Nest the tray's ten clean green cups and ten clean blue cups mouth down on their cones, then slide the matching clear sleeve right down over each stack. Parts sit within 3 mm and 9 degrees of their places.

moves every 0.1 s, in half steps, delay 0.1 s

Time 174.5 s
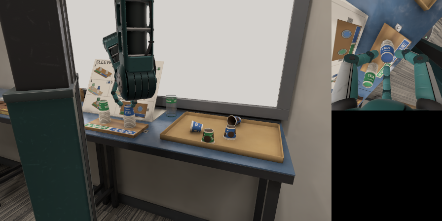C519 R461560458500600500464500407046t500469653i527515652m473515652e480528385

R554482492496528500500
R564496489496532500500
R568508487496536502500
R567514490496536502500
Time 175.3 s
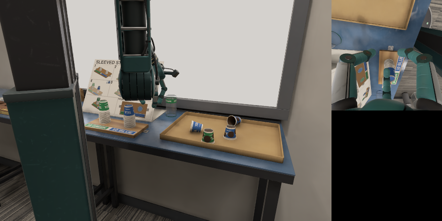C519 R487561454496600497425495434060t500462653i533519652m466519652e481528383

R565516491498536501500
R564516489496536502500
R565514491496536502500
R566516488498534501500
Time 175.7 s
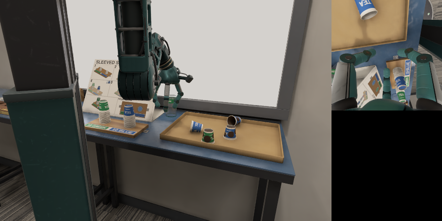C519 R501564451492600497410492457060t500462653i533519652m466519652e481528384

R566516488498534501500
R566516488499536503500
R567516490499536503500
R569516489498534501500
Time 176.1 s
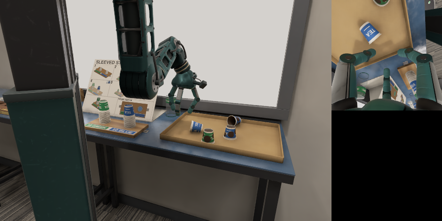C519 R516568449489599498402489482060t500462653i533519652m466519652e483527387

R569516489500534500500
R569518489501536502500
R560518489499530503500
R545516492498522501500
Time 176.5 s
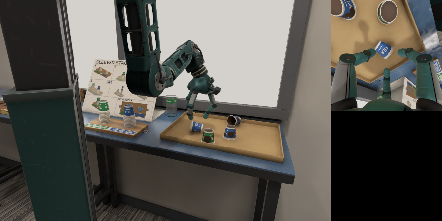C519 R531572447486599501401486508060t500462653i533519652m466519652e486527392

R529510494500514500500
hold
hold
R498500501
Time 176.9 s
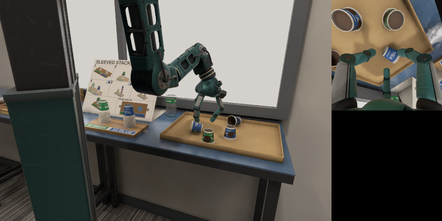C519 R536574446486599503402486517060t500462653i533519652m466519652e489526394

hold
R498510501
R496526502500502500500
R495538503
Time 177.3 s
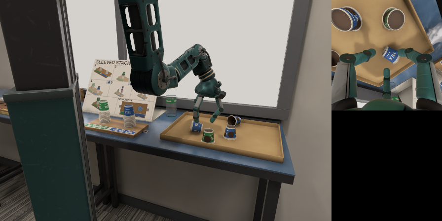C519 R535575446486599502402486517060t500462653i533519652m466519652e489527394

R495538503
R494532501t500502500i499499500m501499500
R496526500t500505499i494497499m506497499
R497518499t500505500i496498500m504498500
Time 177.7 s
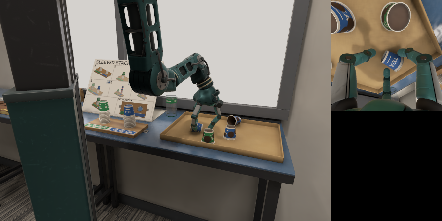C519 R534583446486599502403486517059t500463653i533519652m467519652e488527394

R500510500t500505500i496498500m504498500
Rt500504501i497498501m503498501
R500502500t500504500i497498500m503498500
R498496501498498492500t500501500i499500500m501500500
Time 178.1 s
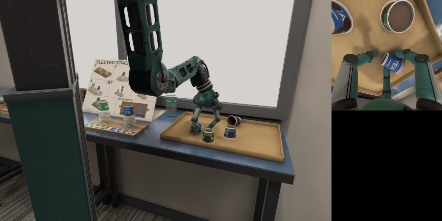C519 R534585446486599502403486517048t500469653i528516652m471516652e488527393

R496488500497496477500t500503498i496498498m504498498
R496482500496494466500t500504498i494496498m506496498
R493480499495492464500
R493482499495492464500t500503499i494496498m506496498
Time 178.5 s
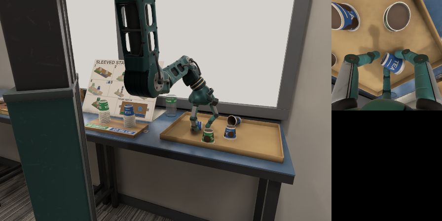C519 R534582446504600500401504514043t500473651i526515652m473516652e485527391

R493484499496492466500t500502500
R490484498496492466500
R486486498498492465500
R483490498498492465500
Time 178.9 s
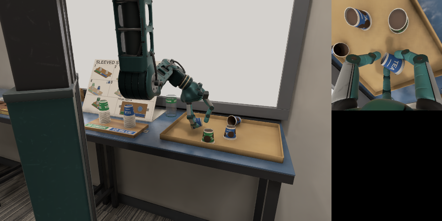C519 R533578446530595498405530508040t500475651i525515651m474515651e482528385

R480494497498492465500
R480498497498490465500
R480502497499490464500m505497499
R479504495500490466500t500495501i500500501m501500501
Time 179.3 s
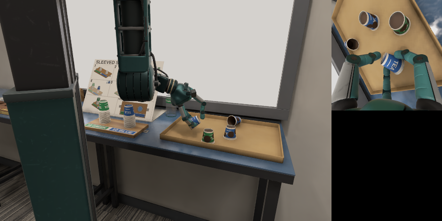C519 R529577445555584499416555501039t500475651i525514651m474515651e481528381

R479506495500492466500t500495502
R480508497502492465500i500500501m501500501
R481510499502490465500t500499501i499500501
R486512498500492475500
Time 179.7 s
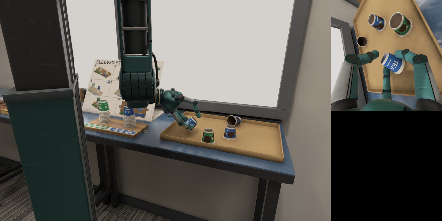C519 R525577445575566505434575496043t500470653i526515653m474515653e482528381

R495512498501496488500m502499500
R497510499499500503500
R493510499498500514500
R490510498497500524500i498499499
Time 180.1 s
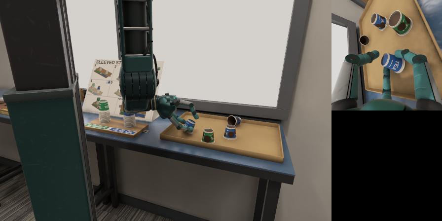C519 R524579445579561507439579495043t500471653i526515654m474515653e481528383

R493510499497500533500
R493510499497500538500t500495500i502501499m497501499
R493508499497500538500t500492500i507504499m493504499
R497508499497500538500i508504499m492504499
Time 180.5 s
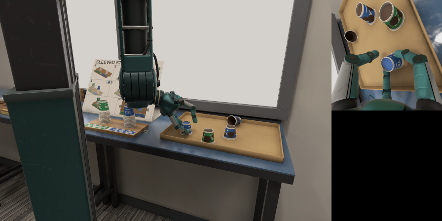C519 R521582444562579505422562493046t500468653i527516653m473515653e482527379

R504502500497500538500
R504498500497500538500i502501500m498501500
R503494501497500538500
R501492502496500536500
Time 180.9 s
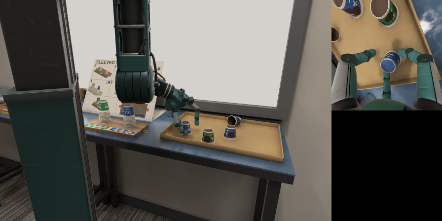C519 R521583444537593503407537492059t500463653i533519652m467519652e481527376

R500488500498500535500
R497488499498500535500
R496488500497500538500
R493488499497500529500t500501500
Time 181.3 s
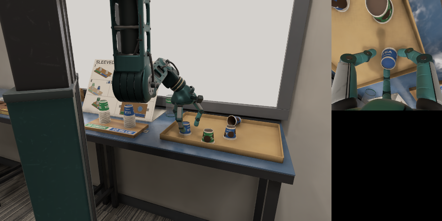C519 R520581444510600501401510491059t500463653i533519652m467519652e480527378

R490488498498500514500t500504499i496497499m505497499
R493492499t500503500i499499500m502499500
R496496500t500502500i498499500
Rt500505499i495497499m505497499
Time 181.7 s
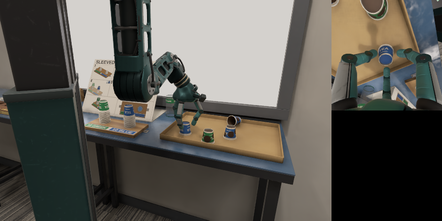C519 R518579444500600500400500491053t500466652i531518652m470517652e480527380

R500500500t500501500i499500500m501500500
Rt500499500
R502502499t500502501i498499501m502499501
R504502500m503498501
R506504499t500509500i492495500m508495500
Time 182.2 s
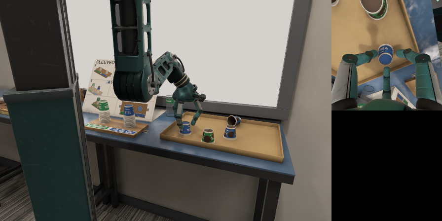C519 R518579444500600500400500491050t500467652i529517652m471517652e480527380

Rt500506500i491495500m509495500
R500504500t500506500i496498500m505497500
Rt500504500i496498500m504498500
Rt500503499i497498499m503498499
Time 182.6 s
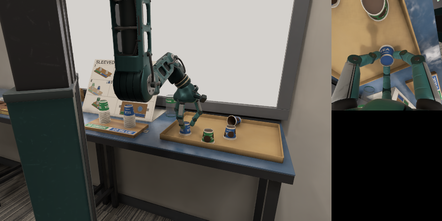C519 R519580444500600500400500491034t500475653i522513653m479512653e480527380

Rt500505498i492496497m507496497
R494490501500496500500t500505497
R482472505500490500500
R464458510500480500500
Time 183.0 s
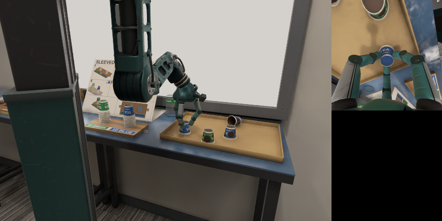C519 R518578444500600500401500489031t500476652i521512652m479512652e480527380

R447454512500470500500
R437456513500466500500
R433462515500464500500
R434466516498462501500
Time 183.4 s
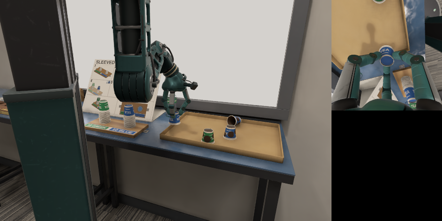C519 R506568447501600500405501468031t500476652i521512652m480512652e480527378

R436468515498462501500
R437468517501464502500
R436468515501464502500
R436466515499462503500
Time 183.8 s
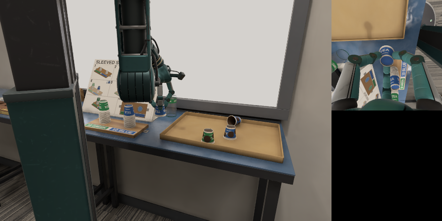C519 R492561450501600500418501443030t500476652i521512652m480511652e482527378

R434466516499462503500
R434468516501464502500
R434468516500464500500
R434470516498462501500
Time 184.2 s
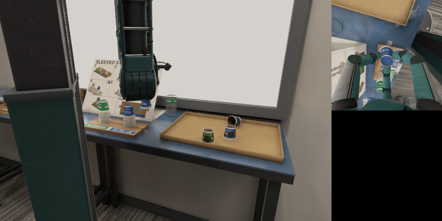C519 R478554454501600500437501422030t500476652i520512652m480511652e481528383

R431474516499462503500
R438488515501468502500
R450508513501474502500
R468516508500482500500
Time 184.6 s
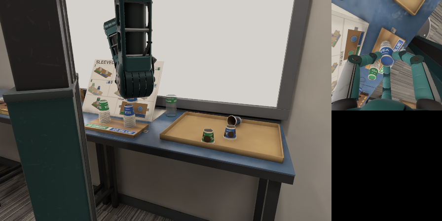C519 R464550457501600500459501409030t500476652i520512652m480511652e479527389

hold
hold
hold
R500500500499500503500
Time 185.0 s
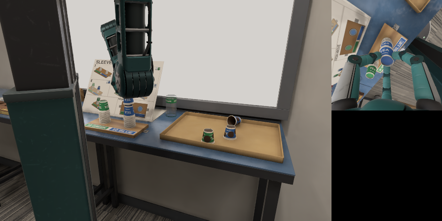C519 R461552458501600500465501406030t500476652i520512652m480511652e478527389

R500504500
R500518500500500500500
R500536500
R500544500502500499500
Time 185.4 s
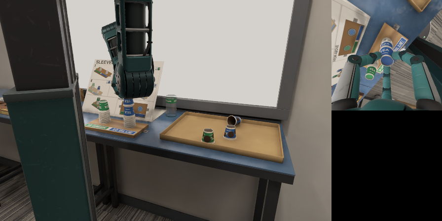C519 R461555458500600500465500406030t500476652i520512652m480511652e479527388

R500542500
R499532498
R500522500t500503499i497497498m504497498
R500514500t500501500i499499500m501499500
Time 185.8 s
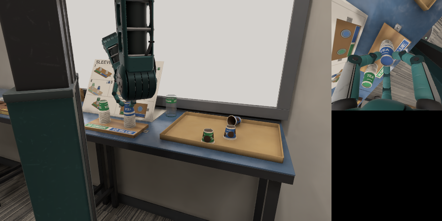C519 R461563458500600501465501406030t500476652i521512652m480512652e481528385

R500508500t500499500i499500500m500500499
Rt500499500i501500500m499500500
Rt500498500m499501500
Rt500498500i502501500m498501500
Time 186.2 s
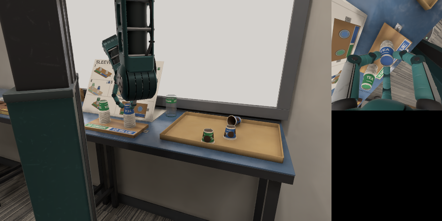C519 R461564458500600501465501406035t500474652i522513652m478513652e481528384

Rt500495500i504503500m495503500
Ri505503500m495503500
hold
Ri502501500
R500488500t500499500
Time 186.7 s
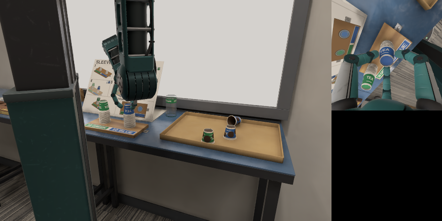C519 R461564458500600501465501406045t500470652i527516652m473515652e481528384

R500466500
R516458501500508500500t500494500i505503500m495503500
R547470503498522501500t500488500i510506500m490506500
R570486504496534502500
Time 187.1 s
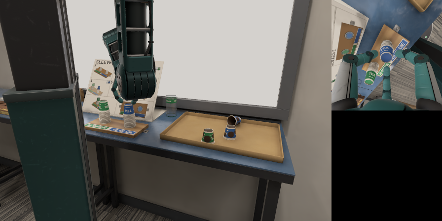C519 R463558458500600501461501408051t500466652i529517652m471517652e480528386

R576496508498538501500t500493500
R576502512498538501500
R575506515498538501500
R574506520499538503500
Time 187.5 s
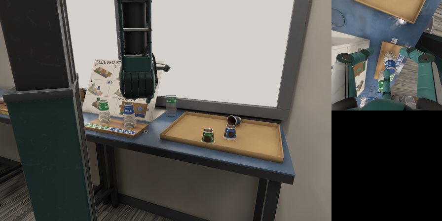C519 R480557460498600499437498423069t500457652i537521652m463521652e480527388

R571504528499538503500
R567504537498538501500
R561504547498538501500
R555506557499538503500
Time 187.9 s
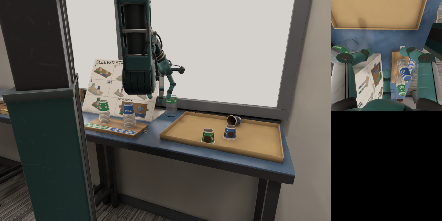C519 R495558466495600499417495444069t500457652i537521652m463521652e481527395

R551506563501538502500
R545506569501538502500
R541506574502538504500
R529502582502536504500
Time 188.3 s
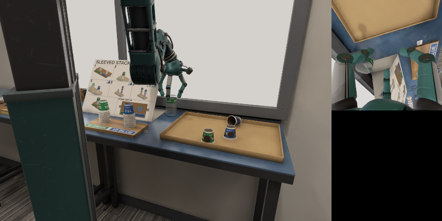C519 R505560481492600500405493470069t500457652i537521652m463521652e485523411

R507496591501532502500
R492494583503524501500
R488496563502516499500
R489498535502510499500
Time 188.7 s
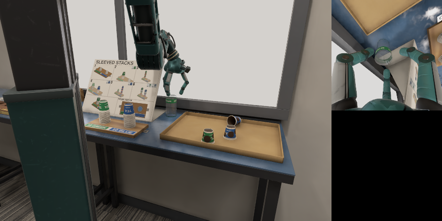C519 R507559499491600503401491491069t500457652i537521652m463521652e487514430

R493498513
hold
hold
hold
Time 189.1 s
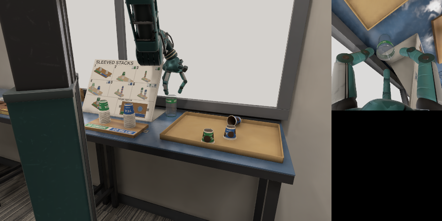C519 R506559502491600504401491494069t500457652i537521652m463521652e486511434

R504522498
R504544495t500502500i498499500m502499500
R504546495t500503500i496498500m504498500
R502536499t500506499i492495498m508495498
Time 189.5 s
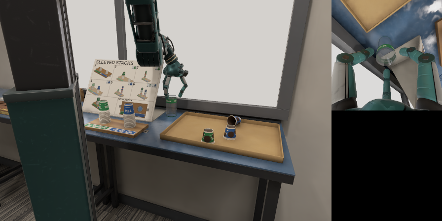C519 R506565501491600503401491494068t500458652i537521652m464521652e487512433

R500522500t500504500i497498500m503498500
R499510498t500504500i496498500m504498500
R500504500500500500500t500504501i497498501m503499501
R500500500t500504500
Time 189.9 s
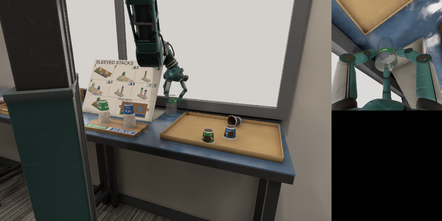C519 R506569501491600504401491494056t500463652i531518652m469518652e487512432

R500486500t500504500i496498500m504498500
R503470501t500502499i497498499m503498499
R514448506500496500500t500505498i493496497m508496497
R527430508500490500500t500508498i490494497m510494497
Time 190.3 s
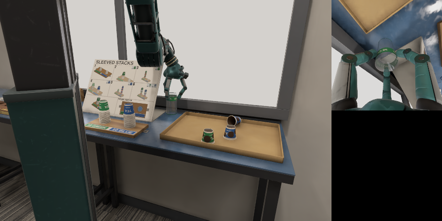C519 R507565501491600503401491494053t500465652i530517652m470517653e487512433

R532412506500486500500i491495497
R530400498498484501500
R518394491498482501500m509495497
R503398480500482500500
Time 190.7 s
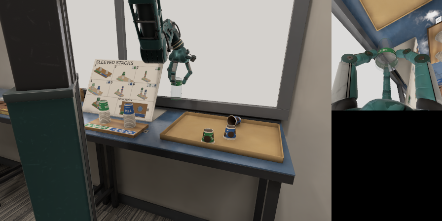C519 R513545502490600502402491483051t500465652i529517652m471517652e490509436

R481428467500474500500
R462462454498466501500
R448490448498462501500
R438504447500462500500
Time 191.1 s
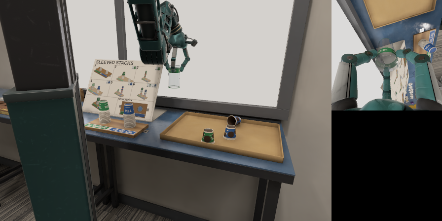C519 R509532495490600501406491466051t500465652i529517652m471517652e490510435

R427512450500462500500
R418512455498462501500
R414512461498462501500
R413512467498462501500
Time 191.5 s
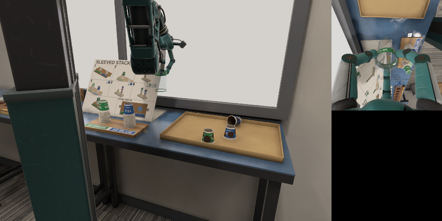C519 R492534483491600498422491438051t500465652i529517652m471517652e483517425

R417510471498462501500
R421506474498462501500
R425504478501462502500
R426504480501462502500
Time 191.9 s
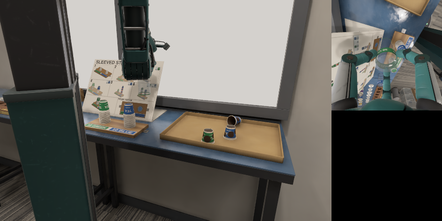C519 R474536477492600495443491418051t500465652i529517652m471517652e477520418

R422504484498464501500
R417502487498462501500
R411502490501462502500
R408502492501462502500
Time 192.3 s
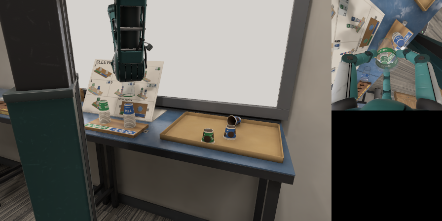C519 R456536474494600492469491405051t500465652i529517652m471517652e471521415

R408504492498462501500
R413506489498464501500
R426508489501468502500
R443510489501474502500
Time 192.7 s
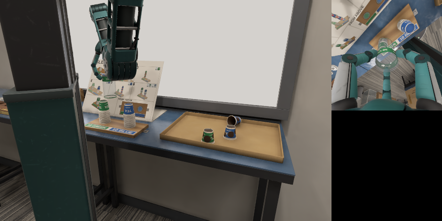C519 R437538472497599491496490401051t500465652i529517652m471517652e464520415

R468506494
R490502498501496502500
hold
hold
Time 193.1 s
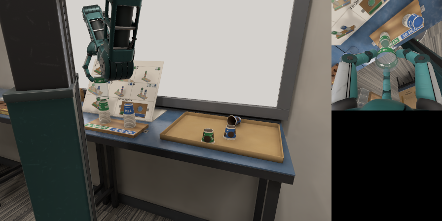C519 R431539471497600491506491401051t500465652i529517652m471517652e462520414

hold
R502520499
R502542499
R501552497
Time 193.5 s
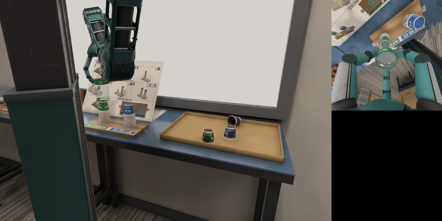C519 R431542471497600491505491401051t500465652i529517652m471517652e463520413

R501552497
R500550500
R500544500
R500544500
